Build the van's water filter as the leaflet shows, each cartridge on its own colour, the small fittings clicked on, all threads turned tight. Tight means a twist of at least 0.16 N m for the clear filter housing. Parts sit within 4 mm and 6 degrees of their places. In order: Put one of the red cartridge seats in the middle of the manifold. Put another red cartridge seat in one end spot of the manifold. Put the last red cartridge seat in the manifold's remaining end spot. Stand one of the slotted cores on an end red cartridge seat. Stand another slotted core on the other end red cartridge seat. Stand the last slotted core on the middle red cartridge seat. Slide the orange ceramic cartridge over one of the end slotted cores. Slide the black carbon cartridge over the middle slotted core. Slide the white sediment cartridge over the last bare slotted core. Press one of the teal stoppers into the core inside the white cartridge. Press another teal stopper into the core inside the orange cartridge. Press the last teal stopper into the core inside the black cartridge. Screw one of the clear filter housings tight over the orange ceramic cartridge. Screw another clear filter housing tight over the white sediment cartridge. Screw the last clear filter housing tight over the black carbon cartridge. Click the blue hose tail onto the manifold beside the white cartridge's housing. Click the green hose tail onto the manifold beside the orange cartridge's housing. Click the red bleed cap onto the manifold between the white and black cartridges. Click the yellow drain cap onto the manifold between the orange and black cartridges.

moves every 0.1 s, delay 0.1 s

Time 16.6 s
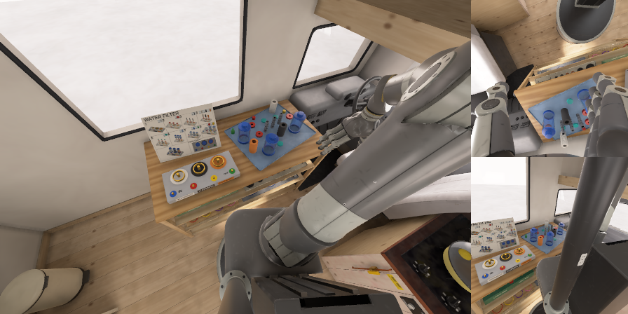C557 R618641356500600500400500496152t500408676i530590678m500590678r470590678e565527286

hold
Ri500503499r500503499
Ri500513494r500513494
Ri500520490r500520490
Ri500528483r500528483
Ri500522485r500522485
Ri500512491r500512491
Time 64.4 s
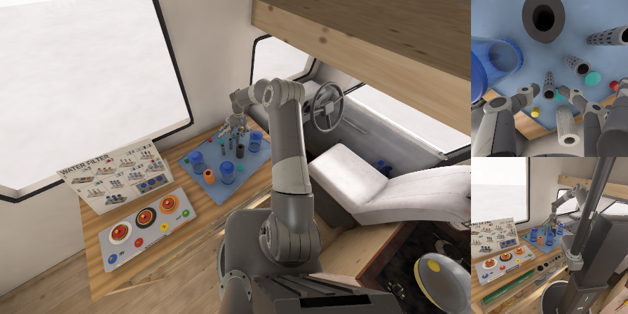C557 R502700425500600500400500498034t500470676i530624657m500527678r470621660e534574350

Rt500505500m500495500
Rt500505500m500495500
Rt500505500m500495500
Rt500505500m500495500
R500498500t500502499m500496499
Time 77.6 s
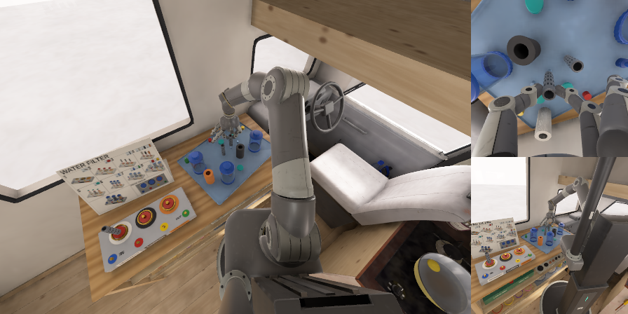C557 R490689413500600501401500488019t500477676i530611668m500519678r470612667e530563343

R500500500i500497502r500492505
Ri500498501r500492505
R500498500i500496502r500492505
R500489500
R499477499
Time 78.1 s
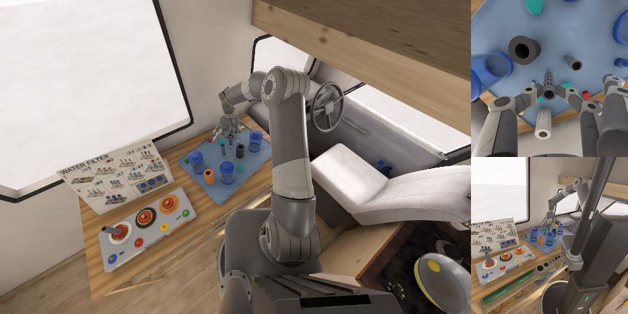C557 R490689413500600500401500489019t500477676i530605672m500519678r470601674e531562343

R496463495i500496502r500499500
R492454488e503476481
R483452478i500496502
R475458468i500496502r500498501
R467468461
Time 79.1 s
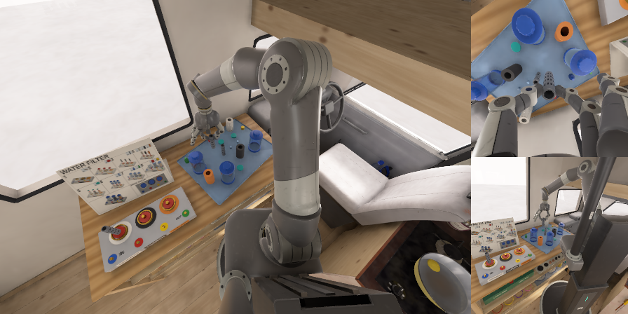C557 R466657383500600501401500489019t500477676i530597676m500519678r470596676e524539320

R462501453
R462501453
R461501452499501501500
R461501452
R462502452
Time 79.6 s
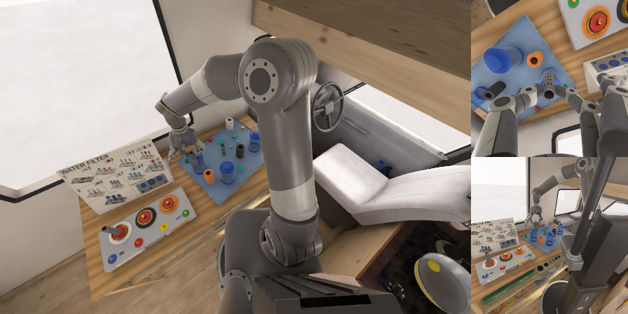C557 R444657356500600501401500489019t500477676i530597676m500519678r470596676e515535311

R462503452
R462506452
R462508453
R463512455
R464518456
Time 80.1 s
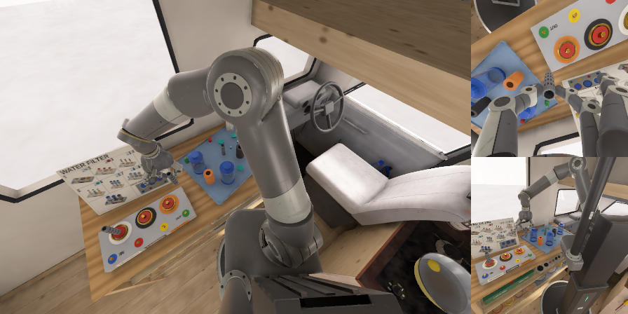C557 R421660327500600500401500490019t500477676i530597676m500519678r470596676e502537306

R470528462
R477534471
R488531484
R496523495
R500512500
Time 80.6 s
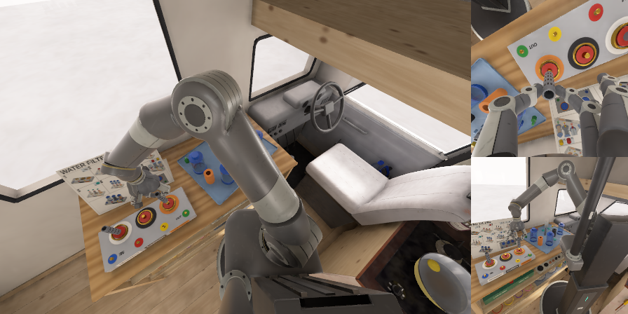C557 R408674311501600500401501490019t500477676i530597676m500519678r470596676e487545306

R501503501
hold
hold
hold
hold
hold
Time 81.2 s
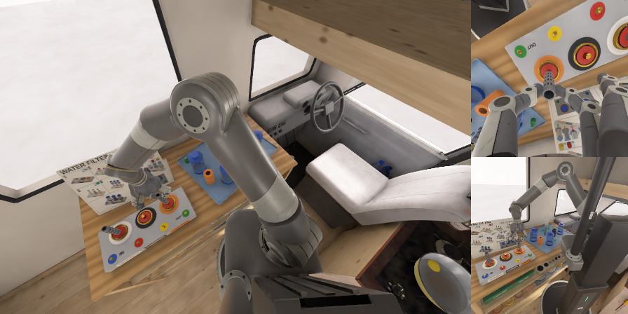C557 R408678311500600500401500490019t500477676i530597676m500519678r470596676e485547307

R500504501
R500509501
R500512501
R500511501
R501511500
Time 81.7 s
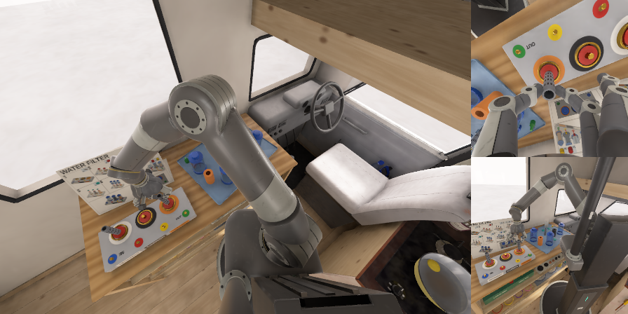C557 R408682312500600500401500490019t500477676i530597676m500519678r470596676e484548308

R501510500
R500506500
hold
hold
Rt500507497i500499500m500489496
R500501500t500502499m500496499
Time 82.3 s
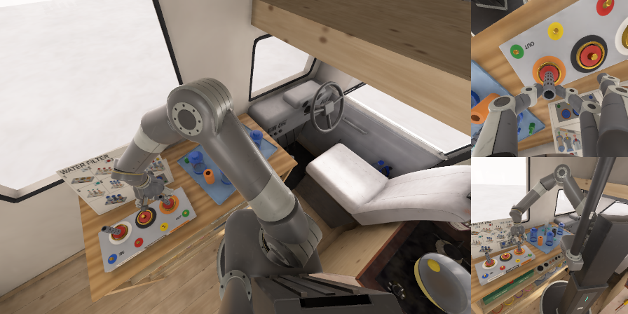C557 R408685312500600500401500490019t500477676i530597676m500519678r470596676e482550309

Rt500499500i500501500m500501500
R501498500t500498500i500501500m500502500
R501488500t500497500m500503500
R501476501t500496500m500504500
R504461506t500488500i500513492m500513500r500514492
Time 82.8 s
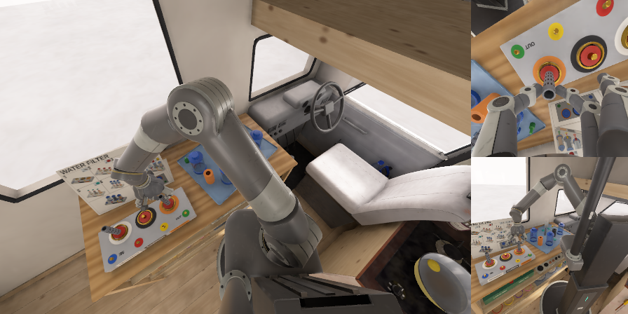C557 R408683312500600500401500490024t500474676i530597676m500521678r470596676e483549308

R511451513t500491500i500520487r500517490
R521456526500499500500t500493500i500520487r500516490
R530468538i500515489r500516489
R536485546499499499500i500509493r500513490e531491511
R539499550499498499500i500506495r500510492
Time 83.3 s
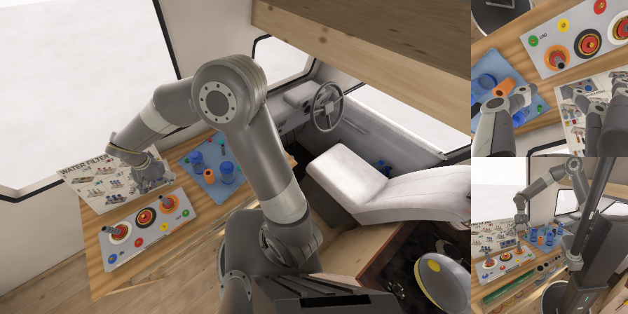C557 R417662323499600501401499488046t500464676i530618662m500534678r470614665e498538306

R540509551
R539512549500498499500r500505496
R539513549i500501499
R539513550501498500500r500502498
R540513550501498500500
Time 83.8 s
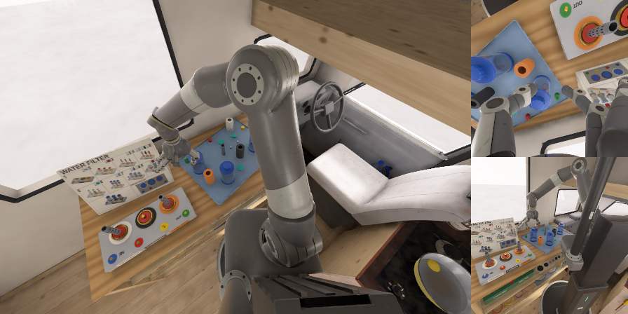C557 R438665351500600500401500485047t500464676i530624657m500534678r470624657e511539315

R540513549500498500500
R539513549500498500500
R538514549501498499500
R538515549
R537518547500499500500
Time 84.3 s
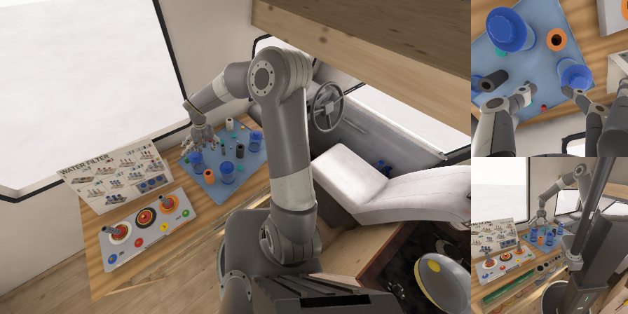C557 R460673378500600500402500480047t500464676i530625657m500534678r470624657e521545326

R535523544
R530527537501499500500
R518526523
R508522510
R502513502
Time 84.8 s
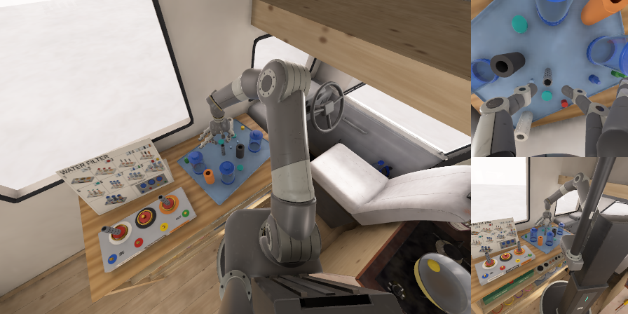C557 R477684399500600499402500479047t500464676i530625657m500534678r470624657e527557339

hold
hold
hold
hold
hold
hold
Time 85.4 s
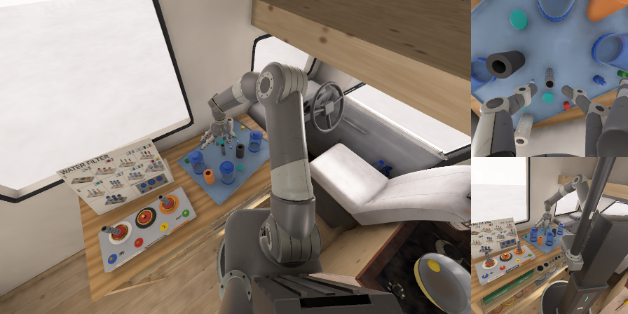C557 R478689400500600500402500479047t500464676i530625657m500534678r470624657e527559340

R500505500t500505500m500494500
R499511500
R499516500t500505500m500494500
R500518500t500505500m500494500
R500516500t500505500m500494500
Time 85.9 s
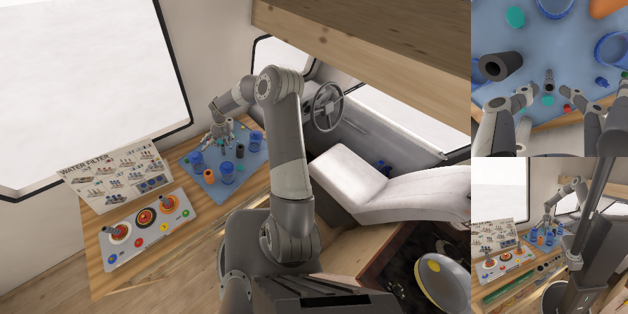C557 R478695400500600500402500479037t500469676i530625657m500528678r470624657e526561342

R500512500t500505500m500494500
R500507500t500505500m500494500
R500504500t500505500m500494500
Rt500505500m500494500
Rt500501500m500498499
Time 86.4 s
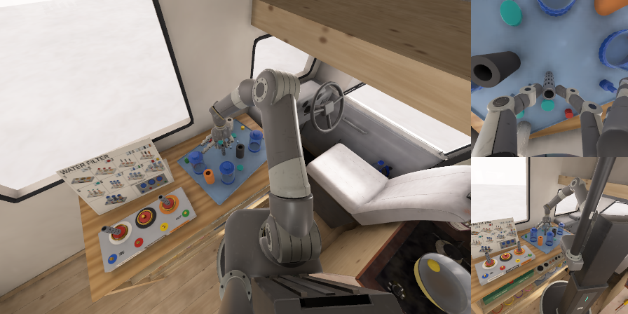C557 R478700400500600500402500479022t500475676i530625657m500520679r470624657e525564344

Rt500503499i500497502m500493497r500498502
R500498500t500507497i500493506m500487494r500493506
R500491500t500509496i500493506m500485494
R500482499i500492506r500492506
R500476499t500509497i500492506m500485495r500492506
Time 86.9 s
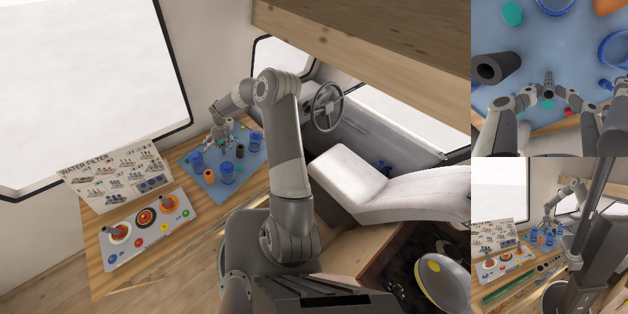C557 R478697400500600500402500479020t500476675i530618662m500519678r470618662e525563343

R500476500i500492506r500492506
R500486500i500492505r500492505
R501496500i500492505r500492505
Ri500492505r500492505
Ri500492505r500492505
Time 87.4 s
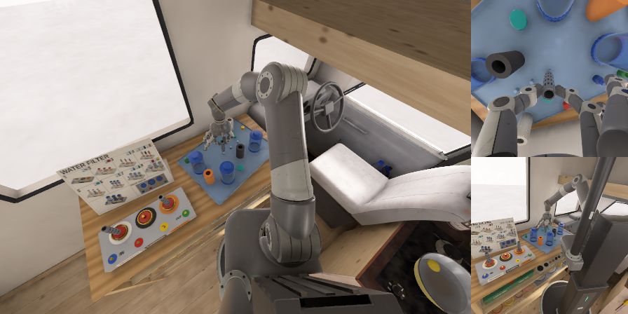C557 R478689400500600500402500479019t500476675i530606670m500519678r470607670e527558340

R500498500i500492504
R500488500
R499476500
R497461497500499500500i500497501
R493450492500498500500
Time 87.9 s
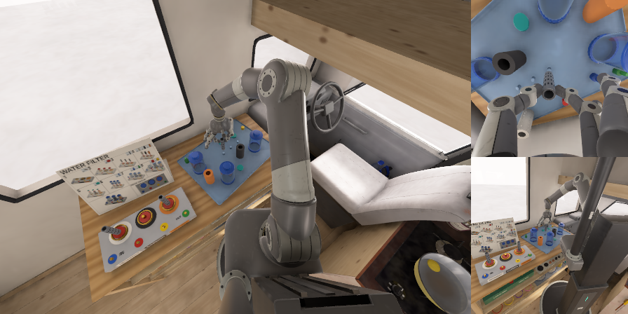C557 R477682400500600500402500478019t500476675i530597675m500519678r470600675e527556338

R485447483500497500500
R476451474499495500500
R468460465499493499500
R463471459499491499500
R460481456500490500500
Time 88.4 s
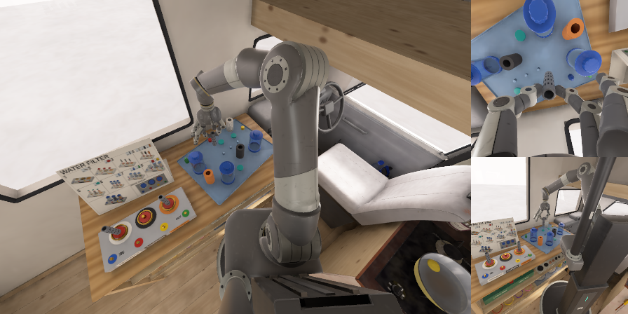C557 R467657389500600500404500471019t500476675i530595676m500519678r470600675e526542324

R459488454500489500500e489492486
R458494453499487500500e487496491
R458499454499486500500
R457501453499486500500
R458502453500486500500
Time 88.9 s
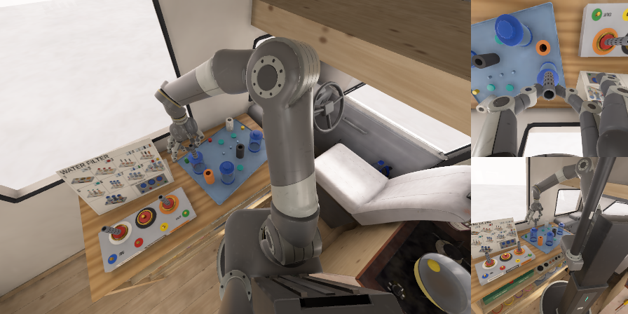C557 R442652361500600500415500447019t500476675i530595676m500519678r470600675e518537316

R458503453500485500500
R458503453500485500500
R458502453499486501500
R458502454499486501500
R458503454500486501500
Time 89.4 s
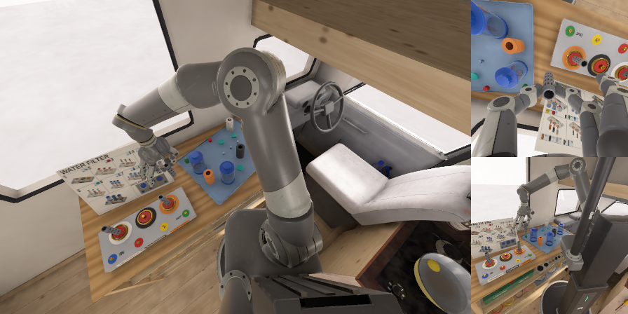C557 R418653334500600500433500426019t500476675i530595676m500519678r470600675e506539313

R458505453500486500500
R459508453500487500500
R459512454500488501500
R460517455500490501500
R462524458500491501500
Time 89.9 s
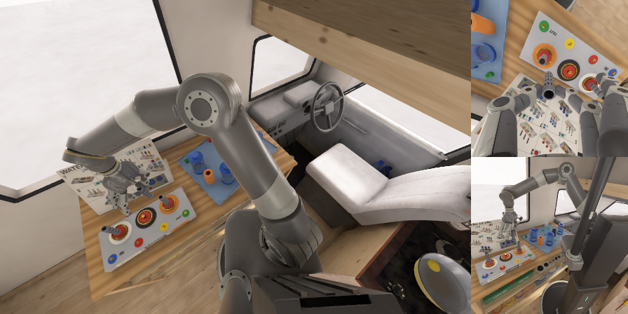C557 R395658308501600500454500411019t500476675i530595676m500519678r470600675e487547310

R469533465500493501500
R478539475500495501500
R489535488
R497526497
R500513501
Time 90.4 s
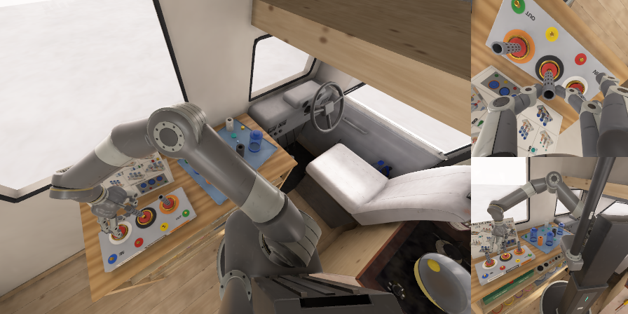C557 R382676294501600500463501407019t500476675i530595676m500519678r470600675e470561306

hold
hold
hold
hold
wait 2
R500504499
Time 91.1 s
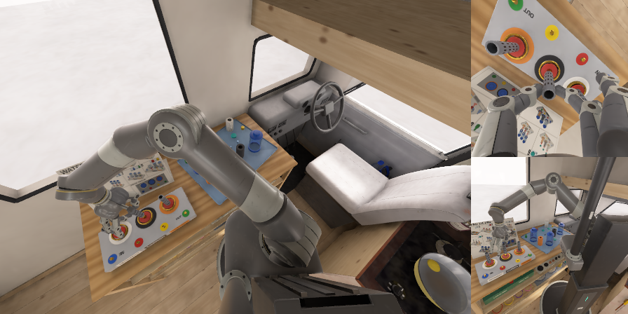C557 R382678294500600500462500407019t500476675i530595676m500519678r470600675e469562307

R500509499
R500511499
R500511500499500500500
R500511501
R500510501499500501500
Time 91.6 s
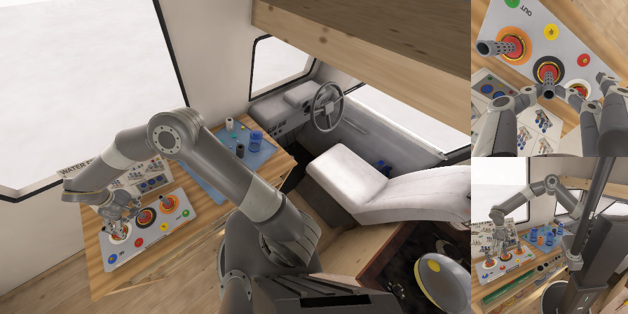C557 R382682294500600500462500407019t500476675i530595676m500519678r470600675e467565308

R500505500
R501501500
hold
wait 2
R500500500t500505499m500493498
Rt500501500m500499500
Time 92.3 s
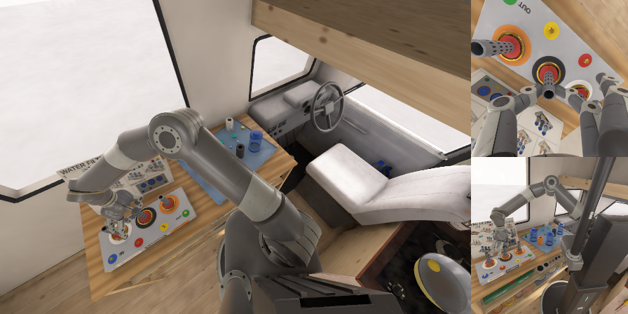C557 R382685294499600499462499407019t500476675i530595676m500519678r470600675e467566308

Rt500498500m500501500
R500499500t500497500m500503500
R501490500t500496500m500503500
R502477501t500492500i500508496m500510500r500507496e508491502
R506462504t500484500i500517491m500517500r500514491
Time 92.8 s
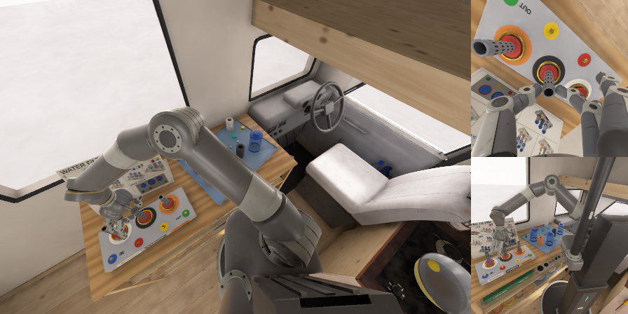C557 R382682294499600499462499407027t500472676i530595676m500522678r470600675e468565308

R512454510t500477500i500517490m500523499r500518487
R525459519t500482500i500516489m500519499r500517488
R537472526i500514489r500512491
R545490534i500510492m500505500r500507494
R548506536i500506495r500503497
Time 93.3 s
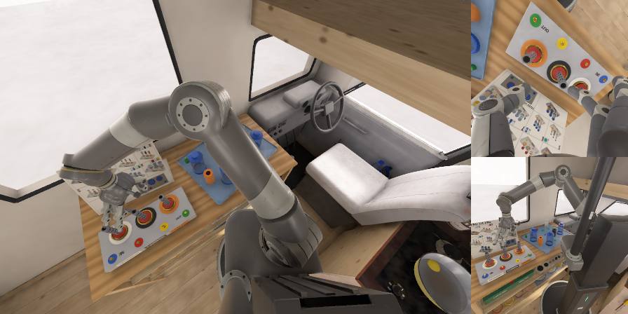C557 R395663304499600499462499407073t500451676i530619661m500547678r470623659e482551310

R549516536i500503498
R548519536500500499500i500502499r500505496
R548520535i500502499r500505496
R547520535
R547519535501500499500r500501499
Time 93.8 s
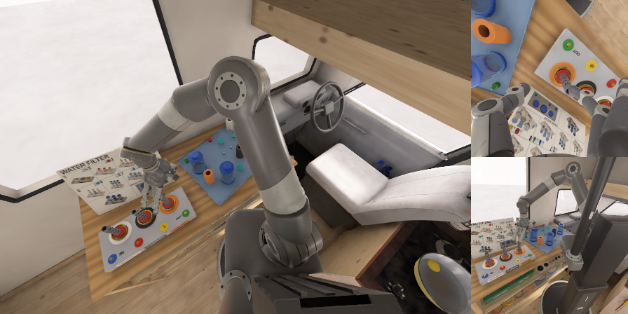C557 R422672324499600499463498407075t500450676i530625657m500548678r470625657e500545318

R547519535
R547520535
R547520535
R544519532
R540518529
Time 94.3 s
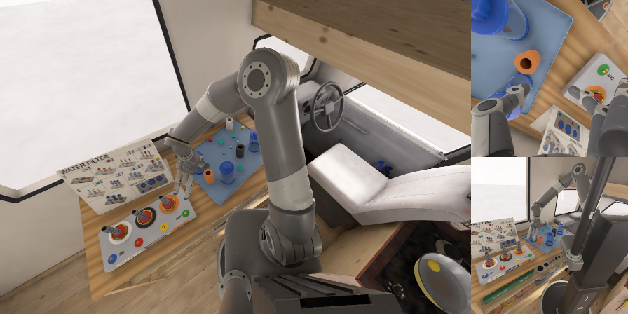C557 R448683343500600499463499407075t500450676i530625657m500548678r470623658e515545324

R529515522
R518511513
R508506505r500502498
R502502501
hold
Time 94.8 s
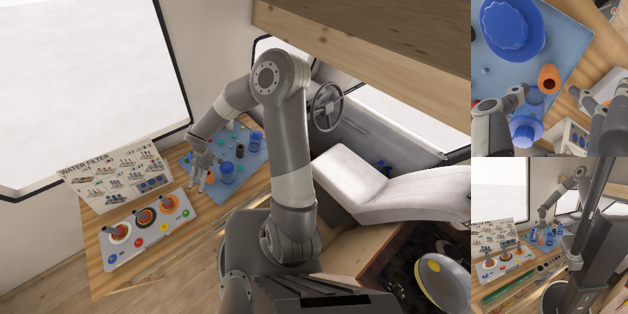C557 R459690351500600499463499407075t500450676i530625657m500548678r470623658e522547329

hold
hold
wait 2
R500505501t500505500m500495500r500502498
R500511500
R500516500t500505500m500495500
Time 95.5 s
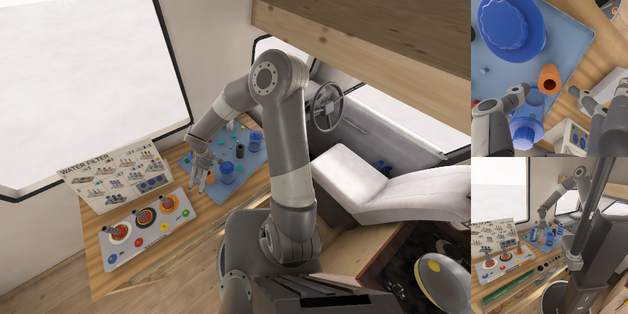C557 R459690352500600500463500407074t500450676i530625657m500547678r470623659e521547329

R500518500t500505500m500495500
R499515500t500505500m500495500
R500512500t500505500m500495500
R500507499t500505500m500495500
R500503500t500505500m500495500
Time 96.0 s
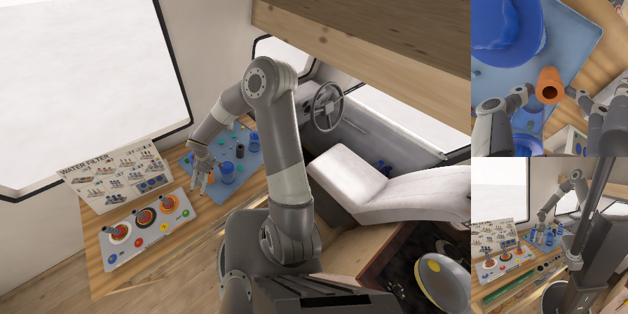C557 R459699352500600500463500407058t500458676i530625657m500539678r470622660e517552333

R501501500t500505500m500495500
Rt500505500m500495500
Rt500505500m500500499
Rt500502499m500497499
Rt500507498i500497502m500488497r500500499
R500499500t500511497i500493506m500480495r500496503
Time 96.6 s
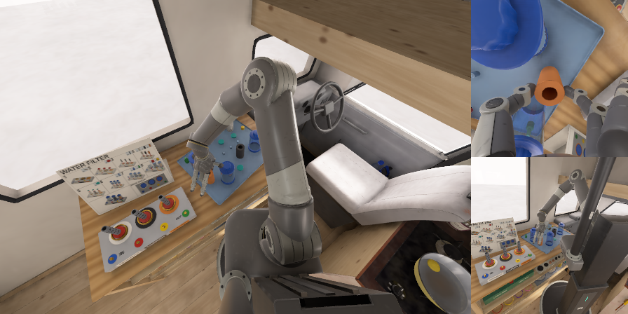C557 R459700352500600500463500407050t500463676i530625657m500536678r470622660e517553333

R500491500t500513497i500492506m500478494r500493506
R500481500t500514497i500492506r500493505
R500476499i500492506m500479494r500495503
R500476499i500492505r500496503
R500484500i500492505r500493504
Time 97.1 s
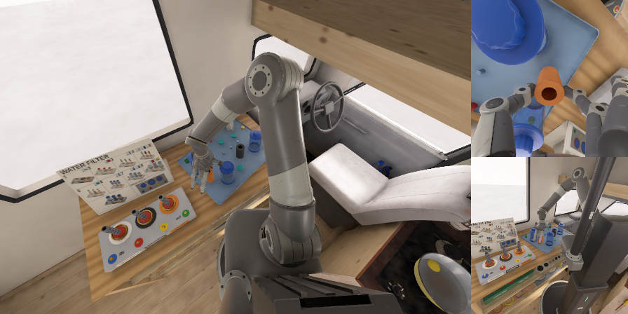C557 R459694352500600500463500407046t500464676i530615664m500533678r470612667e520549330

Ri500492505r500493504
Ri500492505r500496502
Ri500492505r500495503
R500498500i500492504r500495503
R500487500
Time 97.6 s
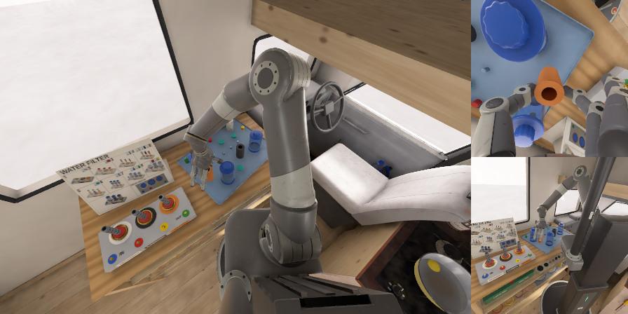C557 R459689351500600500463500407046t500464676i530602673m500533678r470604672e521547328

R498474499e509489490
R489461491i500497501r500499500e508483483
R479453483e501481476
R467456474500501500500e492484476
R458465467r500497501
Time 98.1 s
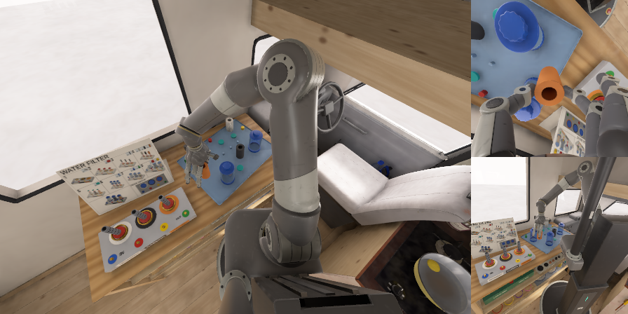C557 R454673348500600500462500407045t500465676i530595676m500533678r470599675e524540320

R458475468500501499500
R463483471
R471489477r500498501
R477493482
R472492478499501501500
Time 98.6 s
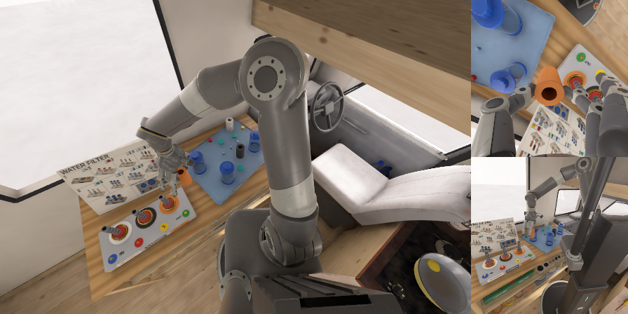C557 R435661333501600500461501408045t500465676i530595676m500533678r470596676e514537313

R463490471
R457491465500501500500
R457494466
R468500475
R481504485
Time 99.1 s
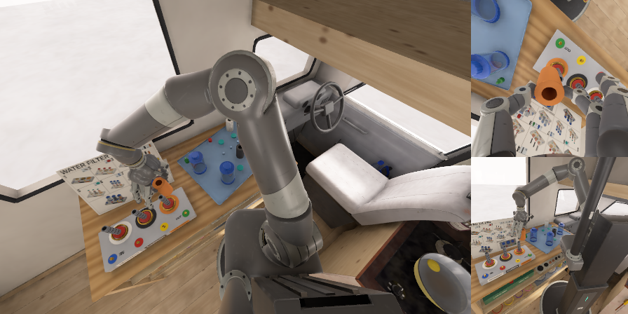C557 R414656316501600500460500409045t500465676i530595676m500533678r470595676e500541312

R492503494
hold
hold
R501500500
hold
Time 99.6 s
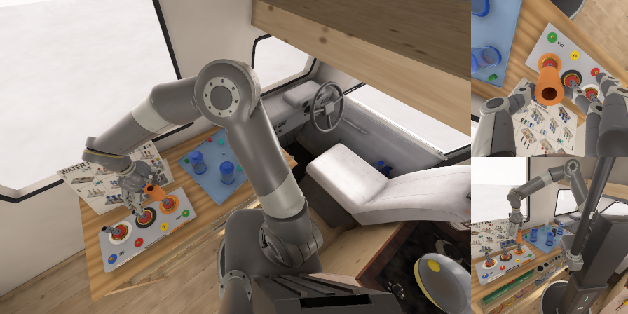C557 R408658312500600500460500408045t500465676i530595676m500533678r470595676e496543311

hold
R500499500
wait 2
R500505499
R499510499
R499514500
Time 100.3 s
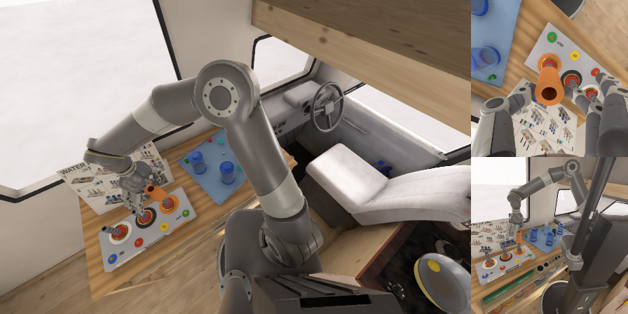C557 R408659312500600500460500408045t500465676i530595676m500533678r470595676e495543312

R500516500
R501523500499500501500
R501532500
R500538501
R500538500
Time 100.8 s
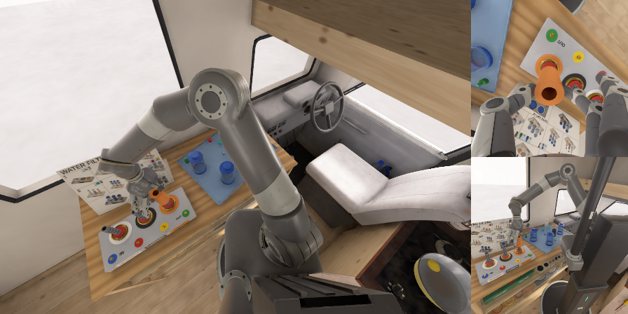C557 R408673312500600499460499409045t500465676i530595676m500533678r470595676e491548315

R501529499
R501518500
R500508500
hold
hold
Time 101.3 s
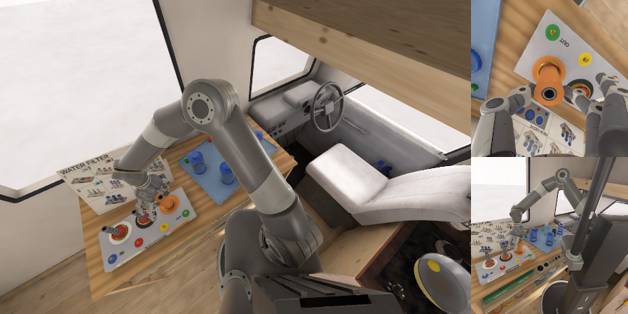C557 R408685311500600499460499409045t500465676i530595676m500533678r470595676e486555318

hold
hold
R501500500t500511497m500484496
R501501500t500504499m500495499
Rt500499500m500501500
R500498500t500498500m500502500
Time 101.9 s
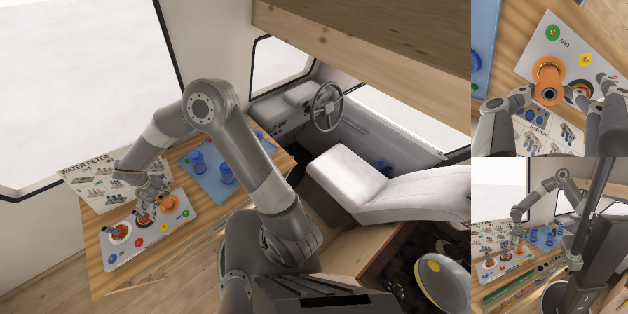C557 R408686311499600499460499409046t500464676i530595676m500534678r470595676e486555318

R500488500t500497500m500503500
R501476501500501500500t500496500m500504500
R506460504t500488500i500514493m500512500r500514492e520481494
R513451511500503500500t500488500i500517491m500512500r500517491e528476493
R526456523500506499500i500517490r500520488e535474493
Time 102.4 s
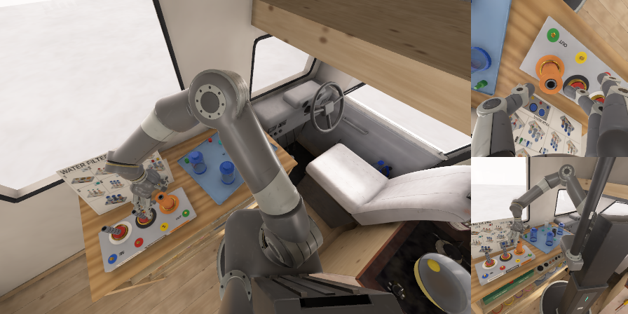C557 R409675312499600499459499409057t500459676i530597675m500539678r470597675e491550316

R538469533500509499500i500516489r500516489e538477494
R544487539500513500500i500514490r500512490e537483498
R548501542500515499500i500510492r500508493
R548510542500516499500r500505496
R547513542500517500500i500502498
